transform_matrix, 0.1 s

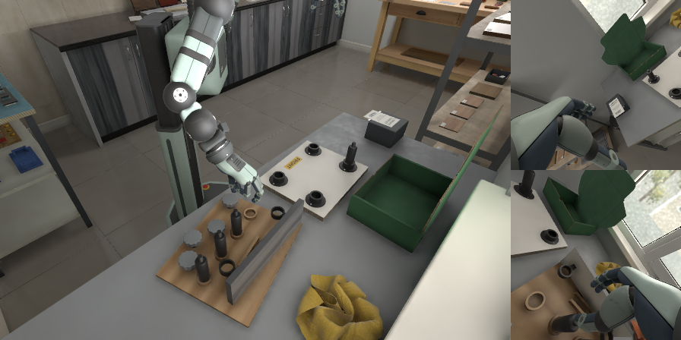R 280 -588 151, 0 1 -100, 93 -37 0, 47, tips 13 9 105, 20 69 105, 6 69 105, -8 34 56. L 490 42 423, 0 1 -100, -91 42 1, 81, tips 13 10 103, 18 -89 104, 3 -89 105, -11 -90 102. Base. Camera 358 -1107 669, -7 76 -65, 100 9 0
right matrix: 0.371 0.929 0.002 0.280 0.929 -0.371 0.008 -0.588 0.008 -0.001 -1.000 0.151; gripper: 0.047; thumb: 0.013 0.009 0.105; index: 0.020 0.069 0.105; middle: 0.006 0.069 0.105; ring: -0.008 0.034 0.056
left matrix: -0.415 -0.910 -0.004 0.490 -0.910 0.415 0.007 0.042 -0.005 0.006 -1.000 0.423; gripper: 0.081; thumb: 0.013 0.010 0.103; index: 0.018 -0.089 0.104; middle: 0.003 -0.089 0.105; ring: -0.011 -0.090 0.102
base: 0.000 0.000 0.000

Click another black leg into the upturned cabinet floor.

right matrix: 0.466 0.885 0.002 0.260 0.885 -0.466 0.009 -0.606 0.009 -0.002 -1.000 0.144; thumb: 0.012 0.009 0.105
left matrix: -0.415 -0.910 -0.004 0.490 -0.910 0.415 0.006 0.042 -0.004 0.006 -1.000 0.423
